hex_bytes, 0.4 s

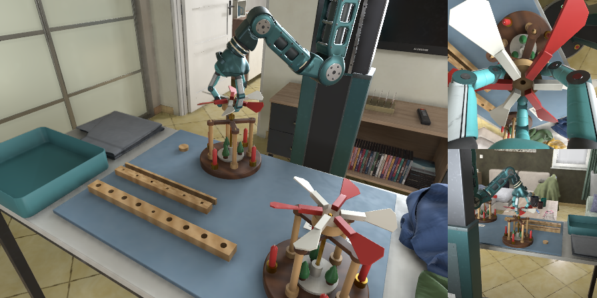R 25 341 838, 0 100 0, 100 1 -10, 51, tips 0 -33 152, 30 17 152, -29 17 152. Base. Camera 566, 0 52 86, 100 -1 0

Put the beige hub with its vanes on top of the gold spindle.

7FC80481D800800800C04800800800800800800800800800800800800
